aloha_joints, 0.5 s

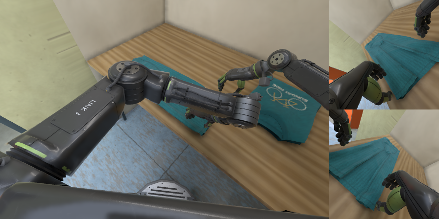R joints 73 50 -76 76 104 -59 -44, 566 -247 88, 1 0 -100, 48 88 1, 47, tips 15 16 124, 21 77 126, 4 78 125, -13 78 122, -27 81 109. L joints 83 -14 -98 87 59 -114 138, 393 -111 91, 1 1 -100, -77 -64 -2, 46, tips 15 -16 124, 21 -77 125, 4 -78 125, -13 -78 122, -28 -81 109. Torso joints 401. Base. Head 6 54. Camera 96 4 560, 58 6 -81, 10 -100 0
[1.443, -0.247, -1.703, 1.525, 1.022, -1.981, 2.411, 0.48, 0.015, -0.016, 0.124, 0.021, -0.077, 0.125, 0.004, -0.078, 0.125, -0.013, -0.078, 0.122, -0.028, -0.081, 0.109, 1.268, 0.868, -1.321, 1.319, 1.808, -1.029, -0.769, 0.49, 0.015, 0.016, 0.124, 0.021, 0.077, 0.126, 0.004, 0.078, 0.125, -0.013, 0.078, 0.122, -0.027, 0.081, 0.109, 0.401, 0.000, 0.000, 0.000, 0.098, 0.950]

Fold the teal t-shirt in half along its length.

[1.452, -0.245, -1.688, 1.530, 1.028, -1.993, 2.406, 0.49, 0.015, -0.016, 0.124, 0.021, -0.077, 0.125, 0.004, -0.078, 0.125, -0.013, -0.078, 0.122, -0.028, -0.081, 0.109, 1.277, 0.870, -1.315, 1.324, 1.806, -1.042, -0.760, 0.49, 0.015, 0.015, 0.124, 0.021, 0.077, 0.126, 0.004, 0.077, 0.126, -0.013, 0.078, 0.122, -0.027, 0.081, 0.109, 0.382, 0.000, 0.000, 0.000, 0.097, 0.950]
